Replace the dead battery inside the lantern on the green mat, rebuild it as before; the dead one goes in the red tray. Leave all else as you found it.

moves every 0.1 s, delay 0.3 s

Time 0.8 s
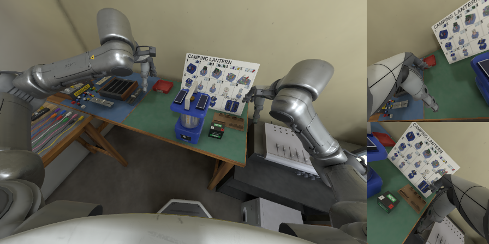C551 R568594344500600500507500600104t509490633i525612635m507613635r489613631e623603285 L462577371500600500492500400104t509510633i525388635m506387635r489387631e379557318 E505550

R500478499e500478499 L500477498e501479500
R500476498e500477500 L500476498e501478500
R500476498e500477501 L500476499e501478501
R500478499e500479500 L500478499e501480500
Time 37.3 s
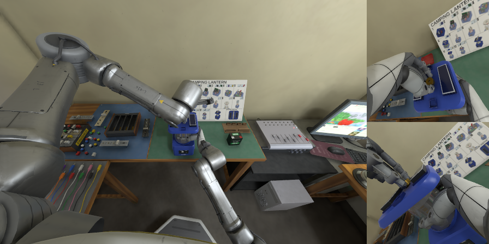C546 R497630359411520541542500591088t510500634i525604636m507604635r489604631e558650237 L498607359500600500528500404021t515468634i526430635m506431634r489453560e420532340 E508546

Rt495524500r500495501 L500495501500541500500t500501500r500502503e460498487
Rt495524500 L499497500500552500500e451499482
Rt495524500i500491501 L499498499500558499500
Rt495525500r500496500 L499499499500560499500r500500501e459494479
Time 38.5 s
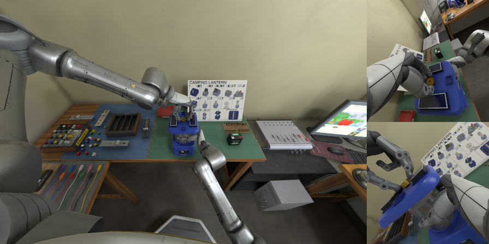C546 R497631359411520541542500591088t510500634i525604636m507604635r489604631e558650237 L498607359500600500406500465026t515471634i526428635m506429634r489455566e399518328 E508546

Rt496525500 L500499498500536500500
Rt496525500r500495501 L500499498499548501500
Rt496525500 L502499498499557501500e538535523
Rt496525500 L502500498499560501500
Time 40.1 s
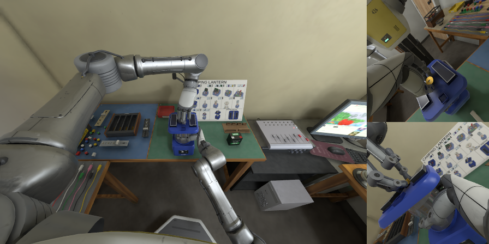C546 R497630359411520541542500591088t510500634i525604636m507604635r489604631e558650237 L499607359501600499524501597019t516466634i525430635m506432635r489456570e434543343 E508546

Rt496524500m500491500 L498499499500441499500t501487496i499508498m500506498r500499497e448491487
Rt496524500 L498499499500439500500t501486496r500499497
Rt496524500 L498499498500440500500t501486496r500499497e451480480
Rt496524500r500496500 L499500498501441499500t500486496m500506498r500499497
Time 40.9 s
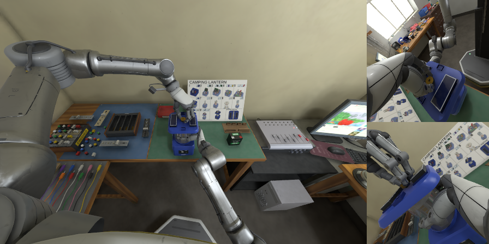C546 R497630359411520541542500591088t510500634i525604636m507604636r489604631e558650237 L498607360498600500408498540017t516465633i526431635m507433634r489455562e403533334 E508546

Rt496524500 L501499496500467499500t500486496e489504495
Rt496525500 L501500496500466499500t500487496
Rt496525500r500496500 L501500497500465499500t500486496
Rt496525500 L502500497501460499500t500486496
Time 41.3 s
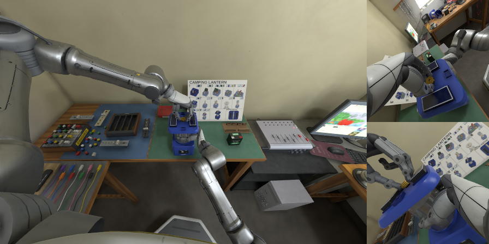C546 R497630359411520541542500591088t510500634i525604636m507604636r489604631e558650237 L498608360499600500401499485017t516465633i526431635m507433635r489454560e398522329 E508546

Rt496525500 L503500497501451500500t500486496
Rt496525500r500495501 L503499497501443500500t500486496e529518519
Rt496525500 L503499498501440500500t501486496
Rt496525500 L504499498501442500500t500486496e552504523
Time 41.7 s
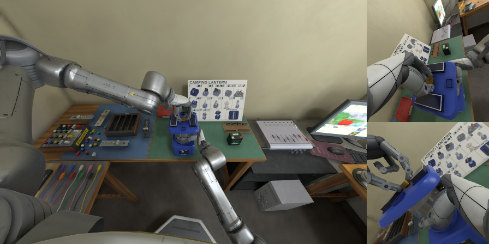C546 R497630359411520541542500591088t510500634i525604636m507604636r489604631e558650237 L498608359500600499417499445017t516466634i526431635m507433635r489453560e394532329 E508546

Rt496525500 L504499498501448500500t501486495e553500519
Rt496525500r500496500 L503498498501461501500t500492498i499504499m500503499
Rt496525500 L502498499501480501500t500499500i500501500m500501500
Rt496525500 L502498499t500501500i500499500m500499500
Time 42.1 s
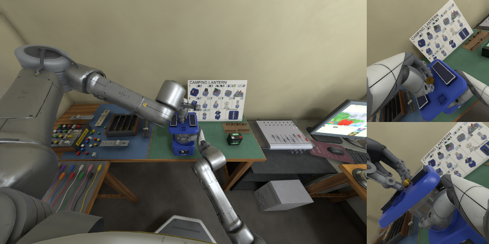C546 R497630359411520541542500591088t510500634i525604636m507604636r489604632e558650237 L498608359501600499492499400017t516466634i526432635m507434635r489453560e408538337 E508546

Rt496525500r500495501
Rt496525500 Lt500500499i500498500m500499500
Rt496525500 Lm500499500
Rt496525500r500496500 Lt500502500i500498500m500498499
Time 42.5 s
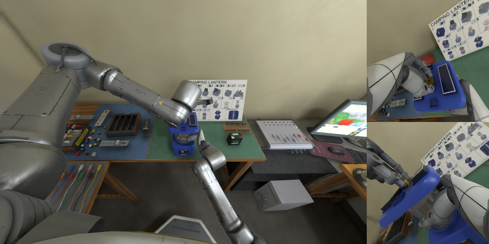C546 R497630359411520541542501591088t510500634i525604636m507604636r489604631e558650237 L498607359501600500527500404019t516468634i526431635m507433635r489453560e418537340 E508546

Rt496525500 L501497499500507500500i500499500
Rt496525500 L501495501500523500500
Rt496525500r500495501 L500495501500539500500r500500501
Rt496525500 L499497500500551500500m500499501r500501503e452498482
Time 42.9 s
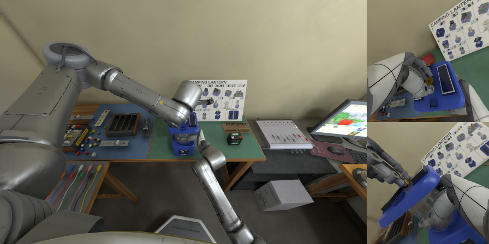C546 R497630359411520541542500591088t510500634i525604636m507604636r489604631e558650237 L498607359500600500527500404023t515469633i526429635m507430635r489453560e419537340 E508546

Rt496525500 L498499499500558500500
Rt496525500 L499499499500560499500e458492478
Rt496525500r500496500 L499499500500557499500
Rt496525500 L500498500500548498500e491473488
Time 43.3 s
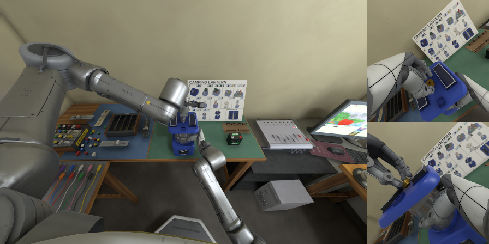C546 R497630359411520541542500591088t510500634i525604636m507604636r489604631e558650237 L499606359499600499478499402025t515471634i526429635m507429634r489454561e406536336 E508546

Rt496525500 L501498499499541498500r500501502
Rt496525500r500495501 L501498499499537499500m500499500r500502504
Rt496525500 L501498501500534499500e517476502
Rt496525500 L501498501501532499500t500501500i499499500r500501504e508508507
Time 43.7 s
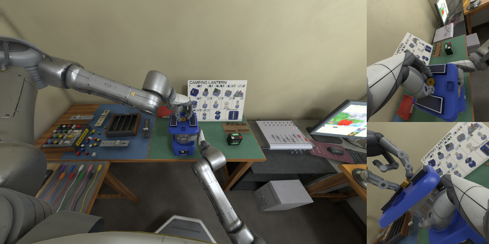C546 R497631359411520541542500591088t510500634i525604636m507604636r489604631e558650237 L499606359499600500419499441026t515471634i526429635m507428635r489454563e395530329 E508546

Rt496525500 L501498498500531500500r500500504e500536511
Rt496525500r499496500 L500499498500536501500e504547514
Rt496525500 L500499498500546501500
Rt496525500 L501499498499555500500r500500501
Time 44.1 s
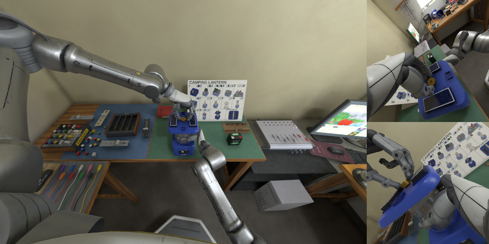C546 R497630359411520541542500591088t510500634i525604636m507604636r489604632e558650237 L498606360500600500400500495026t515471634i526428635m507428635r489456567e398522329 E508546

Rt496525500r500495501 L502499498499559500500e546525522
Rt496525500 L502500498499560501500
Rt496525500 L501500499500560502500e560509518
Rt496525500 L501501499500558502500t500499500i500501500m500503500e558503513
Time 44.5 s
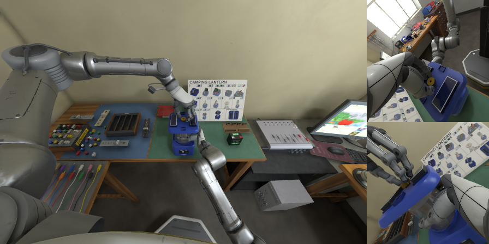C546 R497630359411520541542500591088t510500634i525604636m507604636r489604631e558650237 L499606360501600501416500555028t515471634i525428635m507427635r489456570e404538335 E508546

Rt496525500i499493501r500496500 L500503499501553502500t500497500i500504500m500505500
Rt496525500 L500504499501541502500
Rt496525500 L499502499501522502500t500497500i500504500m500503500
Rt496525500r500495501 Lt500497501i500499500m500501500
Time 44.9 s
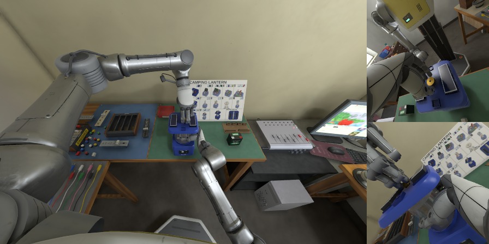C546 R497630359411520541542500591088t510500634i525604636m507604636r489604632e558650236 L499606359502600500486501599027t515471634i525428635m507428635r489456571e425543342 E508546

Rt496525500
Rt496525500 L500500500500494501500t500497499i500503499m500502499e500497499
Rt496525500 L500500499500478500500t500492497i499506499m500505498r500500497
Rt496525500i500493501r500496500 L499499499501462500500t500492497
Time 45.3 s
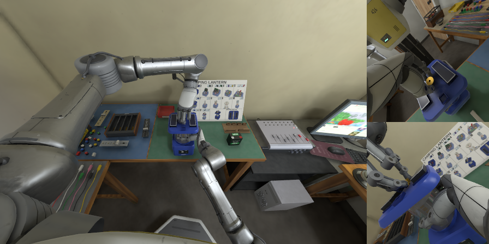C546 R497630359411520541542500591088t510500634i525604636m507604636r489605631e558650237 L499607359501600500524500597021t515468634i526430635m507432635r489456571e433545344 E508546

Rt496525500 L498499499500449500500t500491497i499506498m500505498r500500497e459498493
Rt496525500 L497499499500442499500t500489497r500500497
Rt496525500r500495501 L498499499500440499500t501487496i499507498m500505498r500500497e448488485
Rt496525500 L498499498500440499500t501486495r500499497
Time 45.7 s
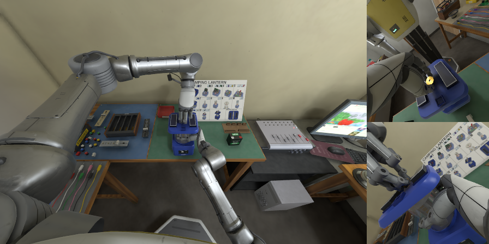C546 R497631359411520541542500591088t510500634i525604636m507604636r489604632e557650236 L499608359500600500496500600018t516467634i525431635m507434634r489456569e428544343 E508546

Rt496525500 L499499498500441499500t501486495r500499497e455477479
Rt496525500 L499499497500445499500t501486496i499508498r500499497
Rt496525500r500496500 L500498497500456499500t500486496r500499497e480469484
Rt496525500 L501499497501465499500t500487496e493467488
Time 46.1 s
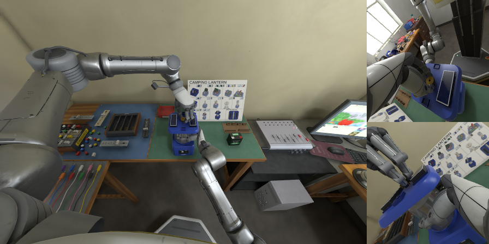C546 R497630359411520541542500591088t510500634i525604636m507604636r489604631e558650236 L498608359499600500423499563017t516466633i526431635m507435634r489456565e408538337 E508546

Rt496525500 L501499498501469499500t500486496r500499498e499467490
Rt496525500r500495501 L501498497501469499500t500486496r500499499e499478492
Rt496525500 L501499495500469499500t500486496
Rt496525500 L501499495500468499500t501485496i498509498m499505499
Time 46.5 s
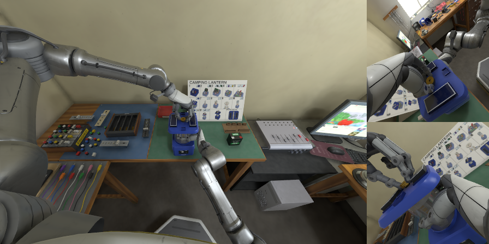C546 R497630359411520541542500591088t510500634i525604636m507604636r489605631e558650237 L498608360499600500400499502017t516466633i526432635m507435634r489454561e399525330 E508546

Rt496525500 L502499497501467499500t501484496
Rt496525500r500496500 L502499497501460500500t501484496i499508498
Rt496525500 L503499497500450500500t501484495e516524514
Rt496525500 L504499497500442500500t500486495
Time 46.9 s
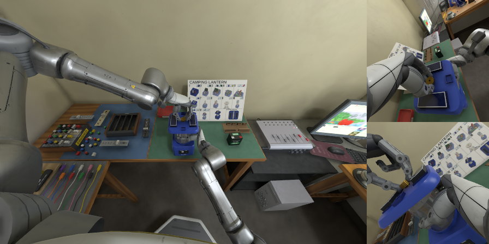C546 R497630359411520541542500591088t510500634i525604636m507604636r489604632e558650237 L498607359499600499409499458017t516467634i526432635m507435634r489453560e396524328 E508546

Rt496525500r500495501 L504499498501440500500t500488497i499506498m501503499e547506523
Rt496525500 L504499498501444501500t500490497m501502499e553502522
Rt496525500 L504499498501450501500t500490497i499505498e552501518
Rt496525500r500496500 L503499498501465501500t500495499i499502500m500501500
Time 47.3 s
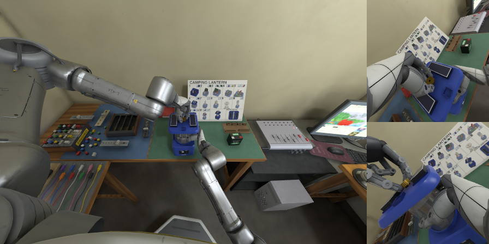C546 R498630359411520541542500591088t510500634i525604636m507604636r489604631e559650237 L498607359500600499456499410016t516467634i526432635m506436635r489453560e400534333 E508546

Rt496525500 L502498498500483502500t500499500i500499500m499500500
Rt496525500 Lt500500499m499500500
Rt496525500r500495501 L501498499500500501500t500500499i500499500m500499500
Rt495525500 Li500499500
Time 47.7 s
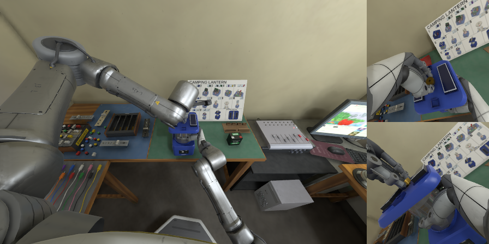C546 R497630359411520541542500591088t510500634i525604636m507604636r489604632e558650237 L498607359502600500524500403018t516468634i526432635m507435635r489453560e417534340 E508546

Rt495525500 Lt500501500i500498500m500499499
Rt495525500 Lt500503500i500497500m500498499
Rt495525500 L501498499500511500500m500498499
Rt495525500r500496500 L501496501500527500500t500501500
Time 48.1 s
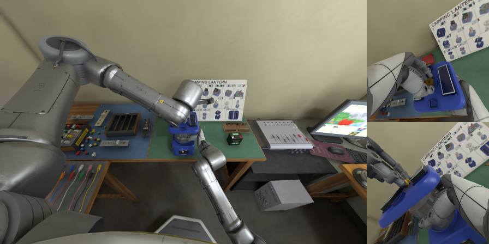C546 R497630359411520541542500591088t510500634i525604636m507604636r489604631e558650237 L499607359501600500528500404022t515470634i526431635m506433636r489453560e420534340 E508546

Rt495525500 L499495501500543500500t500499500e459499486
Rt495525500 L499497500500553500500m500497500r500502504e451497481
Rt495525500r500495501 L499499498500559500500r500502505
Rt495525500 L499500498500560500500
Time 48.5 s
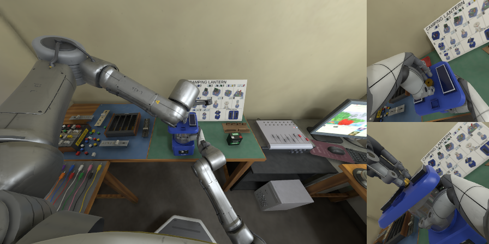C546 R497630359411520541542500591088t510500634i525604636m507604636r489604632e557650237 L499606359500600500511500401027t515472634i526428635m506430635r489453560e415534339 E508546

Rt495525500 L499499500500555499500e477485484
Rt495525500 L500498500500545499500e492471489
Rt495525500r500496500 L501498500499538499500
Rt495525500 L501498499499535499500
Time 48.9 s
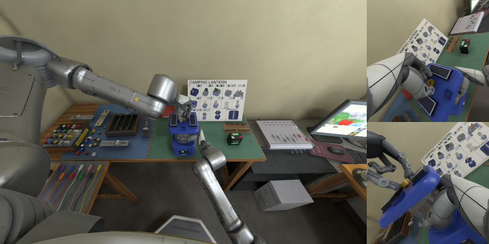C546 R497630359411520541542500591088t510500634i525604636m507604636r489605631e558650237 L499606359499600500445499417027t515472634i526428635m506428635r489455564e397532331 E508546

Rt495525500 L501497501500532499500e518476501
Rt495525500r500495501 L501498501501529499500e506509506
Rt495525500 L501499498500529500500r500501503e496538511
Rt495525500 L500499498499532501500r500501504
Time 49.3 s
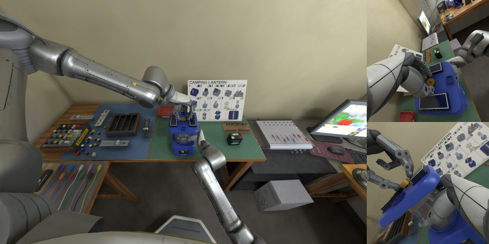C546 R497630359411520541542500591088t510500634i525604636m507604636r489605631e558650237 L499606359499600499406499467027t515471634i526428635m506427635r489455565e399518328 E508546

Rt495525500 L500499498499542501500
Rt495525500 L501499497500552500500m501500501r500500502
Rt495525500r500496500 L502499498500558500500t500500501r500500502
Rt495525500 L501500499499560501500e552522521
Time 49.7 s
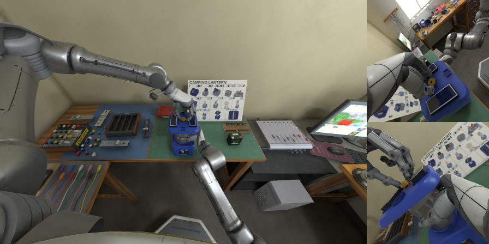C546 R497631359411520541542500591088t510500634i525604636m507604636r489604632e558650237 L499606360500600500400500509027t515471634i526428635m506427635r489456567e399527331 E508546

Rt495525500 L501500498499560502500
Rt495525500r500495501 L501500498500559502500t500498500i500502500m500502500r500500501e558505514
Rt495525500 L501503498501554501500t501495500i500505500m500506500e551503510
Rt495525500 L500504499501546502500t501495500
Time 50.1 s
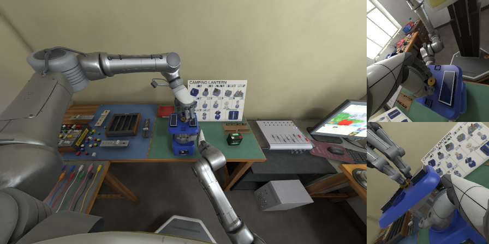C546 R497631359411520541542500591088t510500634i525604636m507604636r489605631e558650236 L499606359501600500442501581027t515471634i526428635m507427636r489456570e413540339 E508546

Rt495525500 L499503500501528502500t500496499i499501499m500501499
Rt495525500r500496500 L499501500t501492497i499504498m499501498r500500497
Rt495525500 Lt501488496i499506498m499503498
Rt495525500 L499500499500497501500t500492498r500500497
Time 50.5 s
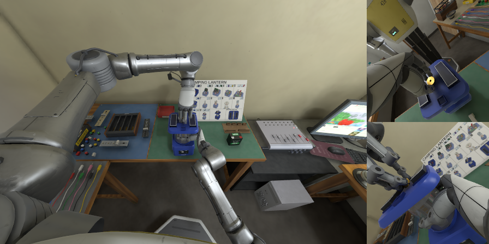C546 R497630359411520541542500591088t510500634i525604636m507604636r489605632e557650237 L499607359502600499514500599020t516468635i526430636m507432636r489456571e431542343 E508546

Rt495525500r500495501 L499500499500483501500t500492498i499507499m500504499r500500497e492498499
Rt495525500 L499500499501467501500t500492498r500500497
Rt495525500 L498499499501453500500t500490497i499508498r500500497e463495494
Rt495525500 L498500499500444499500t500488497m500503499r500499497
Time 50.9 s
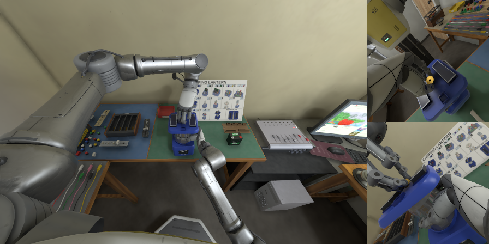C546 R497630359411520541542500591088t510500634i525604636m507604636r489605631e558650237 L499607359501600499522500597017t516465633i526430635m506433634r489456568e434543343 E508546

Rt495525500r500496500 L498500499500440499500t500486496i499509498m500503499r500499497e448490486
Rt495525500 L498499498500440499500t500485496r500499497
Rt495525500 L499499498500440499500t500484495i498509497m500504499r500499497e453477479
Rt495525500r500495501 L499500498500443499500t500484495i498510497r500499498
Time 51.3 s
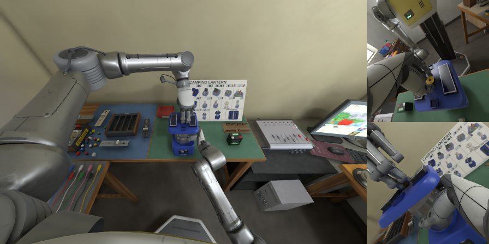C546 R497630359411520541542500591088t510500634i525604636m507604636r489604632e558650236 L499607359500600501472499596017t516466634i526431635m506434634r489456565e420540341 E508546

Rt495525500 L500500497500453499500t500484495r500498499e480466483
Rt494525500 L501500497501464499500t500484495
Rt494525500 L502500497501470499500t500484495e503464490
Rt494525500r500496500 L501500497501472499500t500484495
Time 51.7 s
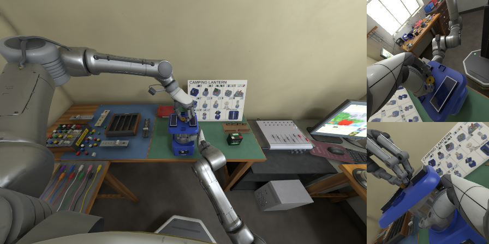C546 R497630359411520541542500591088t510500634i525604636m507604636r489605631e558650237 L498607360499600500406499533016t516465634i526431635m506435634r489455561e402530333 E508546

Rt494525500 L501500496500471499500t500484495m500503499e492502496
Rt494525500 L502500495500468499500t500484495e481531500
Rt494525500r500495501 L502500496500465499500t500485495i498509497
Rt494525500 L502500496501462499500t500485495m500502499
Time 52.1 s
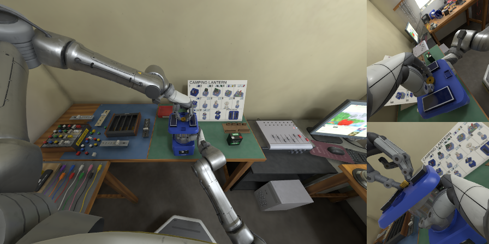C546 R497631359411520541542500591088t510500634i525604636m507604636r489604632e558650237 L498607360499600500401499486016t516466634i526431635m506435634r489453560e401516328 E508546

Rt494525500 L503500497501453500500t499485495
Rt494525500 L504500497501444500500t499484495m500503499e525520518
Rt494525500r500496500 L505499497501440499500t499484495e542509522
Rt494525500 L505499498501441500500t499483495e553503523
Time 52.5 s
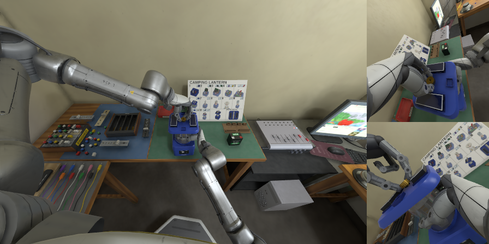C546 R498630359411521541542500591088t510500634i525604636m507604636r489604631e559650237 L498607359499600499415499447016t516466634i526431635m506435634r489453560e395528328 E508546

Rt494525500 L505499498501447501500t499483495e554501520
Rt494525500r500495501 L504499499501458501500t499489497i499506499m500502500e544502515
Rt494525500 L503499499501476501500t500497499i500501500m500501500e527501508
Rt494525500 L502498499t500501500i500499500m500499500
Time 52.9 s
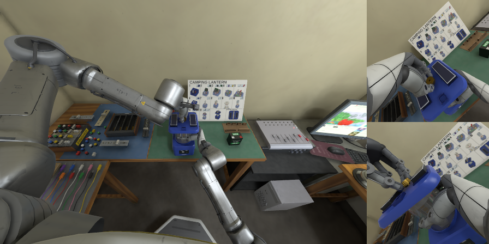C546 R498630359411520541542500591088t510500634i525604636m507604636r489605631e558650237 L498607359501600499489499401016t516466634i525432635m506435634r489453560e408533336 E508546

Rt494525500
Rt494525500r500496500 Li500499500m500499500
Rt494525500 Lt500500499i500499500m500499500
Rt494525500 Lt500502500i500497500m500498500
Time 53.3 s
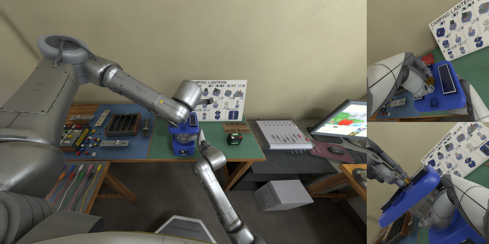C546 R497630359411520541542500591088t510500634i525604636m507604636r489604632e558650237 L498607359500600500528500404019t516468634i525431635m506435635r489453560e419533340 E508546

Rt494525500r500495501 Li500499500m500498499
Rt494525500 L501497500500512500500
Rt494525500 L501495502500529500500
Rt494525500 L499495502500544500500e457500486
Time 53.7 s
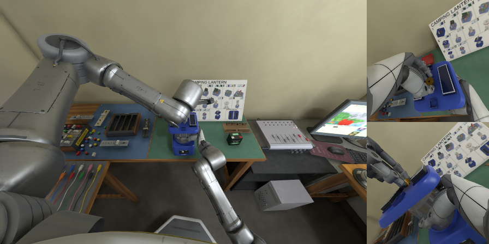C546 R497630359411520541542500591088t510500634i525604636m507604636r489605631e558650237 L498607359500600500528500404023t515469634i525429635m506431635r489453560e420533340 E508546

Rt494525499r500496500 L499497500500554499500m500499500r500501502e451500481
Rt494525499 L499499499500559499500
Rt494525500 L499500499500560499500e461491479
Rt494524500r500495501 L499499499500554499500t500499499
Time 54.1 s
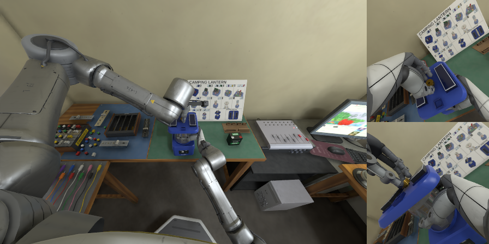C546 R497630359411520541542500591088t510500634i525604636m507604636r489604632e558650237 L499606359499600499492499400025t515471634i525429635m506430634r489453560e410532337 E508546

Rt494524500 L500498499500544498500e494472489
Rt494525500 L501498500500538498500
Rt494525500 L501498500500534499500
Rt494525500 L501497501500530500500e518478502
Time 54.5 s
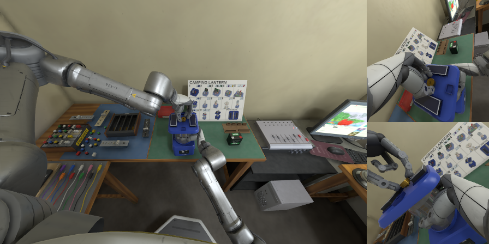C546 R497631359411520541542500591088t510500634i525604636m507604636r489605631e558650237 L499606359499600499427499431026t515471634i525429635m506429634r489454562e396529329 E508546

Rt494525500 L501498500500529500500e505511507
Rt494525500 L501499498500529500500t500500501m500499501r500501502e495539511
Rt494525500r500496500 L499500498500531500500i500499500r500502505
Rt494525500 L499499499500542501500
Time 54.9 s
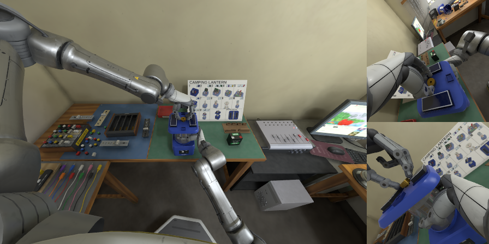C546 R497630359411520541542500591088t510500634i525604636m507604636r489605632e558650237 L499606360500600500401500483025t515471633i525429635m506429634r489454562e401516328 E508546

Rt494525500 L501499498499554501500m500499500r500501504
Rt493525499r501495501 L503499497499560501500t500501500r500500503e545533524
Rt493525499 L502499498499561500500r500500503
Rt493525500 L501500498500561501500e558516519
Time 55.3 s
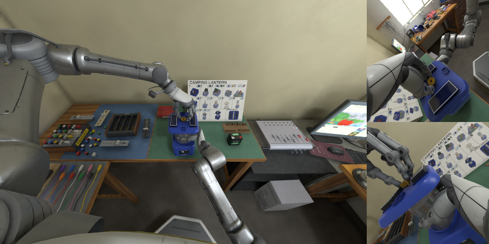C546 R498631359411521541542500591088t510500634i525604636m507604636r489605631e558650237 L499606360500600501405500531026t515471634i525428635m506428635r489456567e401531333 E508546

Rt493525500r500496500 L500502498500559502500t500497500i500502500m501501500r500500502e558506514
Rt493525500 L500503499500554502500t501495500i500505500m501504500e552501509
Rt493525500 L500504499500544502500t501495500
Rt493525500r500495501 L500503499501526502500i500499500m500504500
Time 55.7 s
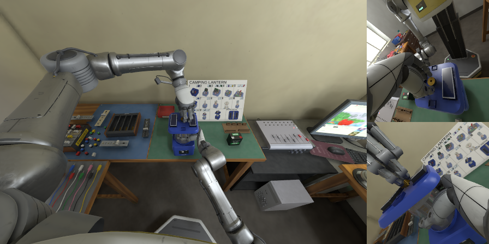C546 R497631359411520541542500591088t510500634i525604636m507604636r489605632e558650236 L499606359502600500463501593028t515472634i525428635m506428635r489456570e419541341 E508546

Rt493525499 Lt500496499i499502499m499500500r500500499
Rt493525499i500493501 Lt501490497i499506498m499502498r500500497
Rt493525500 L499499500501496501500t501490497i499507498m500503498
Rt493525500r500496500 L499499500501481501500t500496499i500505499m500501500r500500497e490498499
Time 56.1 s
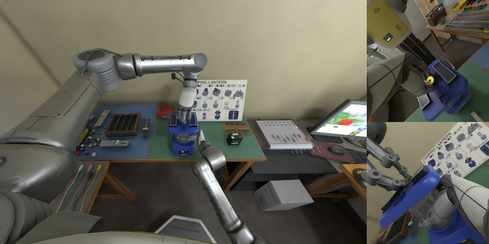C546 R497630359411520541542500591088t510500634i525604636m507604636r489605631e557650237 L499607359501600499523501597021t516467634i526430636m507432635r489456571e434542343 E508546

Rt493525500 L498499499500465500500t500494498i499506499m500501500r500500497
Rt493525500 L498499499500452500500t500492498r500500497e463496494
Rt493525500r500495501 L497499499500444500500t500490497i499507498m500503499r500499497
Rt493525499 L498499498500440499500t500488497i499508498m500503499r500499497e447487485
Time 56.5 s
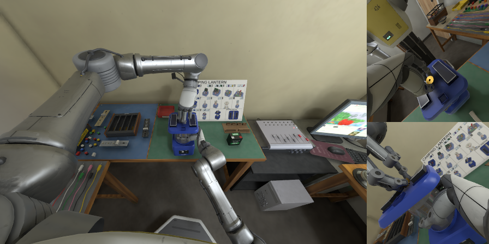C546 R497630359411520541542500591088t510500634i525604636m507604636r489605632e557650237 L499607359500600500513500599018t516465634i526430635m507432634r489456568e432542343 E508546

Rt493525499 L498499498500439499500t501487496r500499497
Rt493525499 L499499498501439499500t501485495m500503498r500499497
Rt493524500r500496500 L499500498501443499500t501484495i498510497m500505498r500499497e466467479
Rt493524500 L500499497500454498500t501485495r500499498
